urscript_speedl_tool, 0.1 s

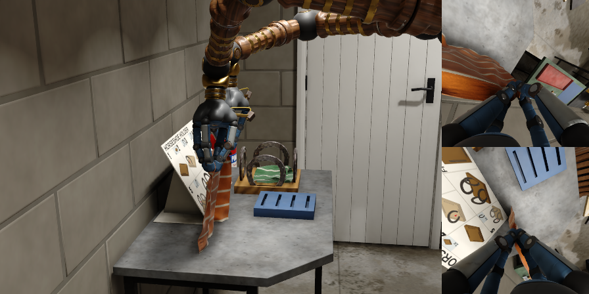R 15 414 1602, -1 100 -7, 12 -6 -99, 3, tips 0 -7 182, 9 4 183, 0 16 179, -13 0 181. L -31 415 1376, -5 93 -36, 91 -11 -40, 7, tips 0 11 182, 8 -1 183, -1 -16 183, -13 0 182. Base. Camera 682, -1 26 97, 100 3 0

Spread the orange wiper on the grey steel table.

speedl(in_tool([0.189, 0.069, 0.067, 0.00, 0.12, -0.16]), a=5) # right
rq_move(255) # right
set_thumb([0.000, 0.000, 0.000]) # right
set_index([0.000, 0.000, 0.000]) # right
set_middle([0.000, 0.000, 0.000]) # right
set_ring([0.000, 0.000, 0.000]) # right
speedl(in_tool([0.065, 0.187, 0.073, 0.42, 0.00, 0.19]), a=5) # left
rq_move(255) # left
set_thumb([0.000, 0.000, 0.000]) # left
set_index([0.000, 0.000, 0.000]) # left
set_middle([0.000, 0.000, 0.000]) # left
set_ring([0.000, 0.000, 0.000]) # left
set_base([0.000, 0.000, 0.00])
